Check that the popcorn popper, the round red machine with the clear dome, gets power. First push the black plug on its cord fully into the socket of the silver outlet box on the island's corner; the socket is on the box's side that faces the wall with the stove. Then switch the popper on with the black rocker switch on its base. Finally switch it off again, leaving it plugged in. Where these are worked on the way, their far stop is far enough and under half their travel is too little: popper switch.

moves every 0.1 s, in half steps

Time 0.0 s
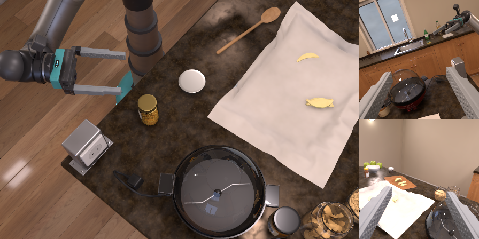C566 R468681358600507495495498400080e399729404 L557672429440507420423523560080e560708520

hold
R502504498506502502500
R502510494512504505497
R507524490527506510500
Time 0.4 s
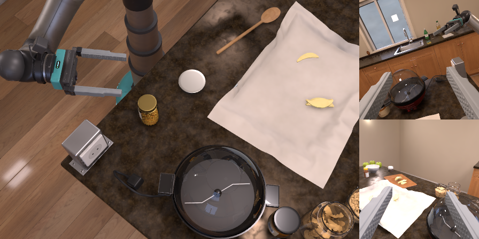C566 R468682357599510493493504400077e399728404 L557672429440507420423523560080e560708520

R511536485545510515496
R514548477559516520500
R514558473569520523500
R514564473574522525500
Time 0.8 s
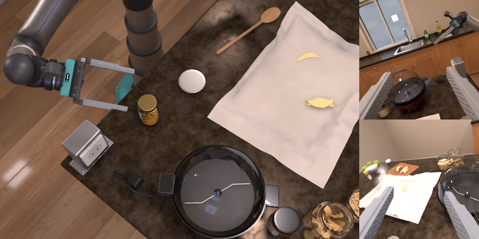C566 R471693352595528491478545414074e393723404 L557672429440507420423523560080e560708520

R514564473576526525495
R512562473574532525500
R508560474572536525497
R506558474570538525500
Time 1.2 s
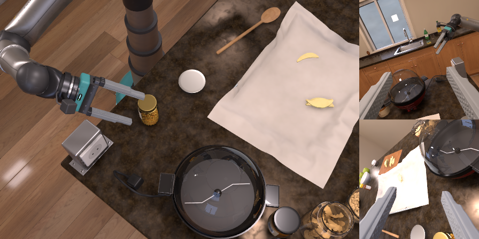C566 R474706347586550491451576457066e387713399 L557672429440507420423523560080e560708520

R504558472568542527500
R502556472564548527500
R500554474562552526495
R496552474558554526500
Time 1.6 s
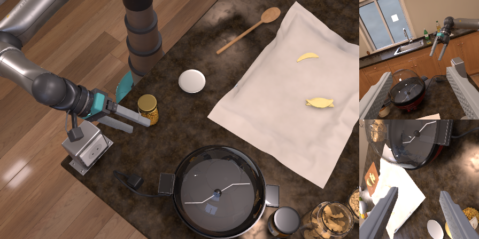C566 R474718341572569492432572515061e387702392 L557672429440507420423523560080e560708520

R496550474556558526497
R494548474552562528500
R492544473548564527497
R490542473544568527500
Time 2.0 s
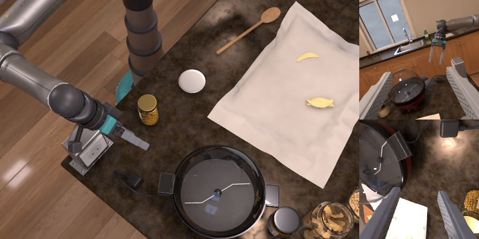C566 R473728335553585493440543568055e390691383 L557672429440507420423523560080e560708520

R488542473540570527500
R486538475534572528500
R484536475530574528495
R482534473526574528500
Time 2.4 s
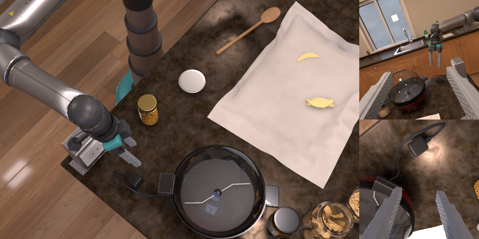C566 R471737329531595494480513597050e397680375 L557672429440507420423523560080e560708520

R482532473524576528497
R482532475520578527500
R482536477518578529500
R483550483512566525500e576448473
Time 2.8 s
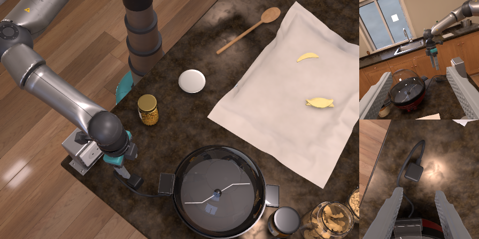C566 R467745324508600498534499594047e410668368 L557672429440507420423523560080e560708520

R489564489507548519500e580456477
R492558493503530510500e567470485
R496540496502516506500e549482491
R498520498e526490496
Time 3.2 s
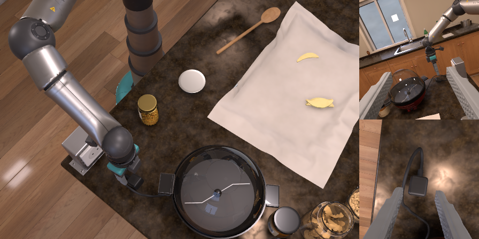C566 R466756323500600501552500585047e424661364 L557672429440507420423523560080e560708520

R498508500498502500500
hold
R500498500500500500500
R500500500
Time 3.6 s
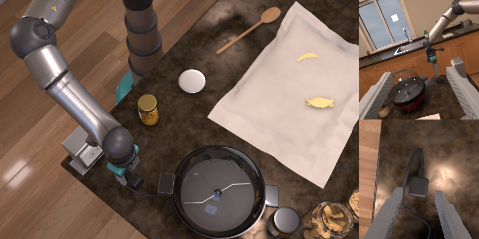C566 R466756323500600500553500585047e425661364 L557672429440507420423523560080e560708520

hold
R506506498500496500500
R512516497500494500500e526500496
R512526497500494500500e534498496
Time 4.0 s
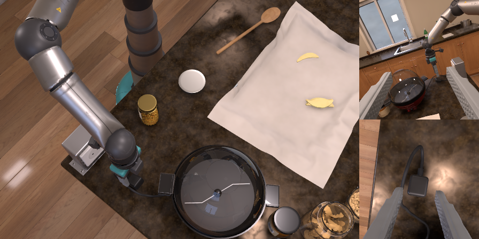C566 R468759323500600500550500586047e428661364 L557672429440507420423523560080e560708520

R506534498e532502496
R500546500e532512494
R498562500e549518493
R498554498498500500500e550514495
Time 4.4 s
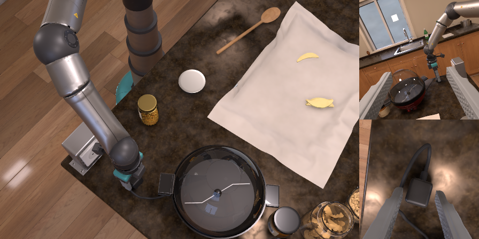C566 R468770323500600501550500587047e437663362 L557672429440507420423523560080e560708520

Re526506498
R502504500
R502500500500500500490
R502500500500498500490
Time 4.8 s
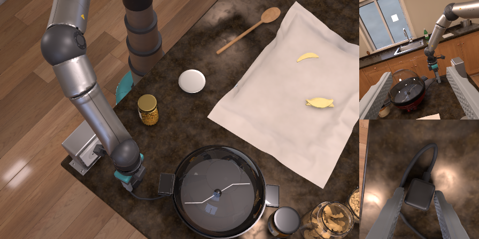C566 R468771323500600500550500587040e440664362 L557672429440507420423523560080e560708520

R502500500500498500490
R500502500500500500490
R500502500500500500490
R500502500500500500490
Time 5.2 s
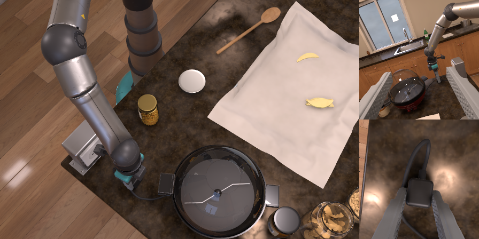C566 R468771323500600500550501587036e440664362 L557672429440507420423523560080e560708520

R500502500500500500490
R500502500500500500490
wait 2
R500492500502492500500
R500480502502482500500
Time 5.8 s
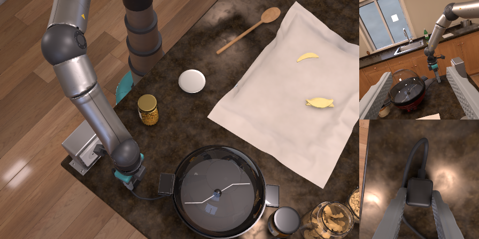C566 R468771323499600500548500588035e440663362 L557672429440507420423523560080e560708520

R500466502504468500500
R498460506506452502500
R493462510510436503500
R487470513512424503500
